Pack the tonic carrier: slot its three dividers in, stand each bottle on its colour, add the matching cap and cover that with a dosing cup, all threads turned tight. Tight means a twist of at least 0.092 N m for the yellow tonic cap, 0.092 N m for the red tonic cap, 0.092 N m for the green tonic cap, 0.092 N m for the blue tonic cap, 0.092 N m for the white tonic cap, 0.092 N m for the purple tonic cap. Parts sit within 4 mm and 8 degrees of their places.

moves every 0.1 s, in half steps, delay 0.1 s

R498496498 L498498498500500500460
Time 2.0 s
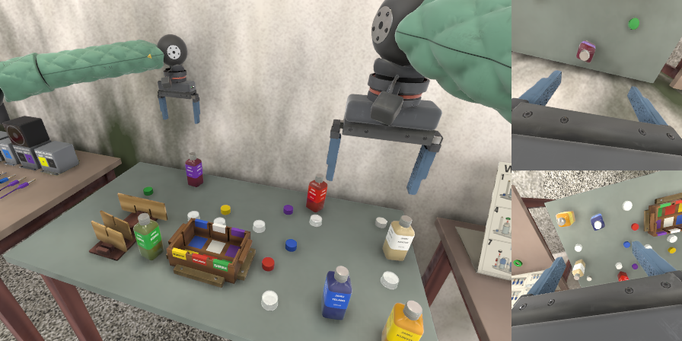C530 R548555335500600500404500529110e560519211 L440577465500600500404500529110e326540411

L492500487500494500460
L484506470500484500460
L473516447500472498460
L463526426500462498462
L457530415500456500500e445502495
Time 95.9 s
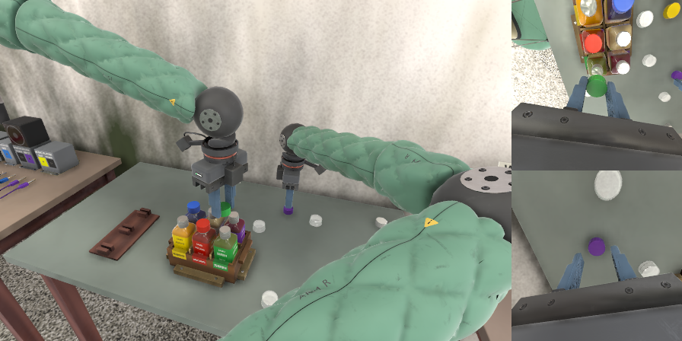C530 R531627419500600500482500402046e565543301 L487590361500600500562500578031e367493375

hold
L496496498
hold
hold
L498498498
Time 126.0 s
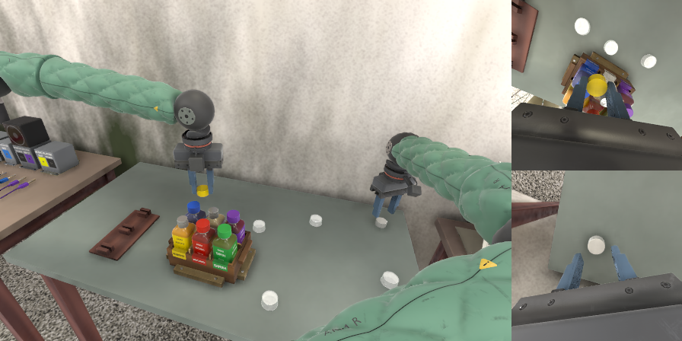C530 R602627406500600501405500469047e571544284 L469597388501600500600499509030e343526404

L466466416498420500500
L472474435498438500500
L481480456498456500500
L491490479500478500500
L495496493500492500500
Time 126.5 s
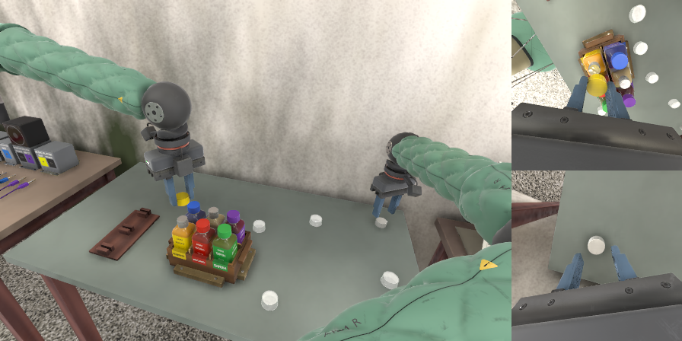C530 R602627406500600501405500469047e571544285 L461590370501600500575500566030e339509395

hold
hold
L496522500
L494546503
L493552505
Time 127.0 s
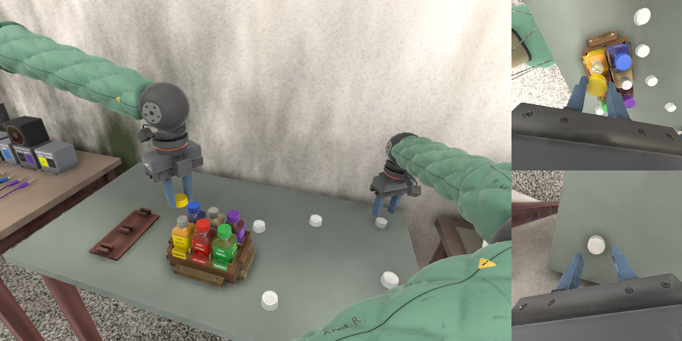C530 R602627406500600501405500469047e571544285 L461591369501600500573500569030e339509395

L495542505
L496532500
L498524496
L498512498
hold
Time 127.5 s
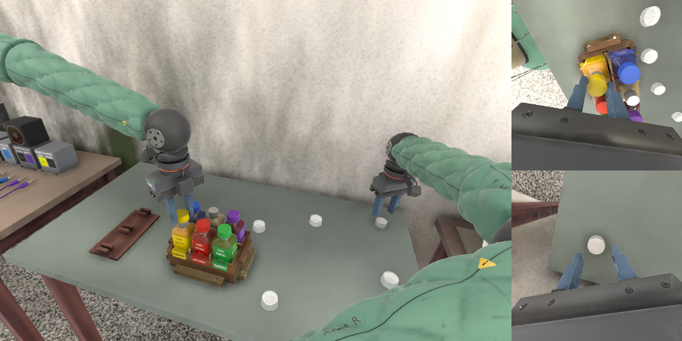C530 R602627406500600501405500469047e571544284 L460603370500600500573500569030e341513397

hold
hold
R497518494 L498502498
R499540492498502500500e495512529 L498506498500508500500
R499544494e490504533 L498506498500544500500
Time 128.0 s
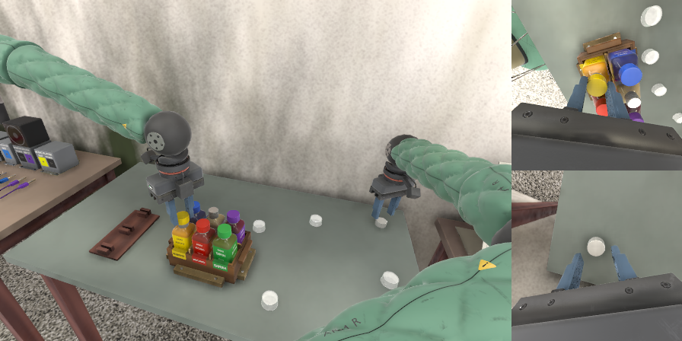C530 R601630405500600500405500470047e571544284 L460604370500600500573500568030e341514398

R498526500e490502533 L498500498500582500500
R498512498 L496498498500600500500
R498500496500500500478 L498498498500604500500
L498498498502604500500
L498498498502606500500e507554523
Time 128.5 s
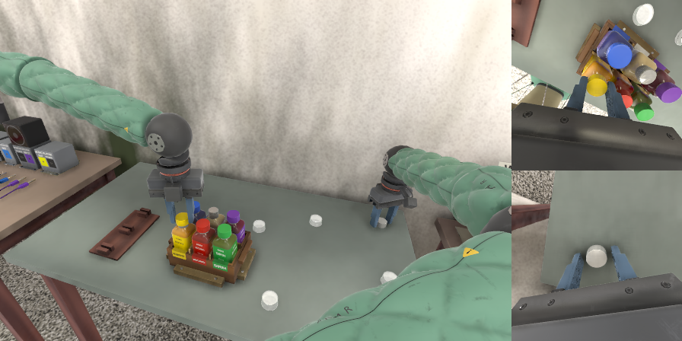C530 R602636405500600499405500470039e570543287 L460605370500600500600500495030e341524404

L498498500500604498500
L498498500500604498500
L498498500500604500500e509552521
L498498498502606500500
L498498498502604500500e510544515
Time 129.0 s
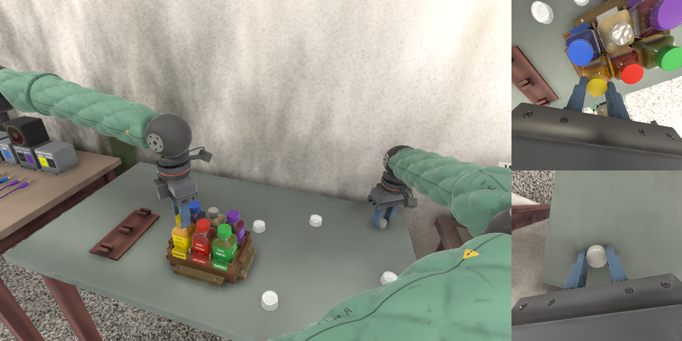C530 R602636405500600499405500470030e570544287 L460605370500600500551500414030e341537409

R498492498 L498498498500604500500
R496472498500496500500 L498498498500606500500
R490452497500492500500 L498498498500608498500e510546513
R477450495500480498500 L498498498500606498500
R469460490500470498500 L498498498500604500500
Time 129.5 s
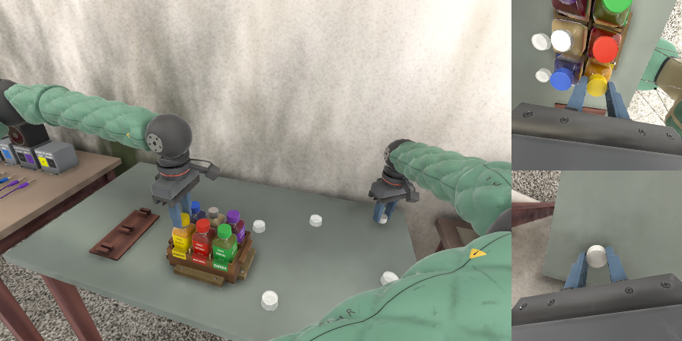C530 R601630405500600500406500466030e570542286 L460605370500600500457500410030e341547412

R465472490500464500500 L500498498500606500500
R465480490500464502500 L500498498500604500500e511538509
R463482490500462500500 L498498498500604498500
R463480490500462500500 L498498498500606498500
R461480491500464500500 L498498498500606500500
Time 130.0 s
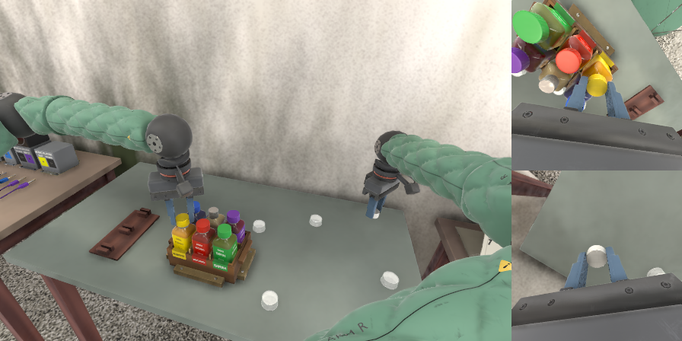C530 R591624403500600500423500436030e571539280 L460605370500600500401500485030e343556415

R461482491500464500500 L498496498500606500500e511532505
R465482490500464500500 L498496498500604500500
R465480490500462500500 L498498498500606500500
R463480490500462500500 L498498498500606500500
R461480491500462500500 L498496498500608500500e510530503
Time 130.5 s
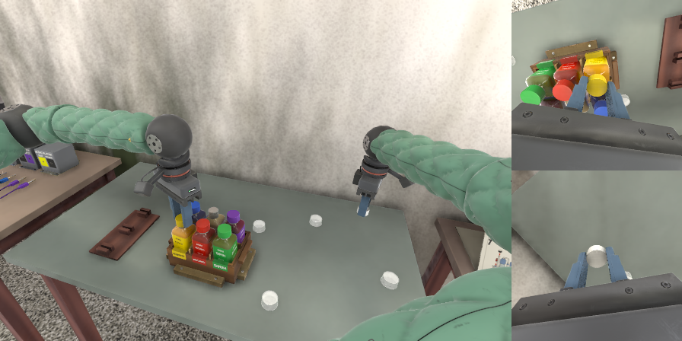C530 R582620401500600500449500414030e572539276 L460605370500600500433500574030e344564416

R461482491500464502500 L498496498500604500500
R463482490500464502500 L498496498500598500510
R465482490500464500500 L498496498500560500506
R463482490500464500500 L498498498500522500500
R463482490500464500500
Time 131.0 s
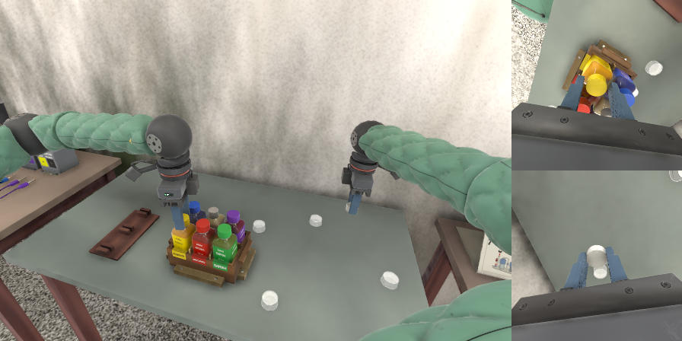C530 R572617398500600500482500402030e572538273 L460605370500600500503500600040e345570417

R463482492500464500500
R463482492500464500500
R463482490500464500500 L498496498500492500500
R463480490500462500500 L498496498500456500500
R463480490500462500500 L498496498500416500500e502482498
